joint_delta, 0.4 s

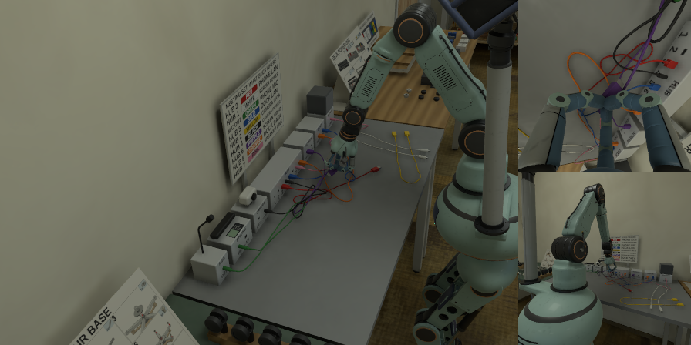R joints 3 24 127 -8 7 18, 443 -34 915, 28 -4 -96, 93 -22 28, 0, tips 0 -7 133, 5 4 130, -7 7 134. Torso joints 303. Base. Camera -65 1486 1977, 40 -73 -55, -90 -42 -9

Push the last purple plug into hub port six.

R534538476498430662508t500516487i485490486m520485479
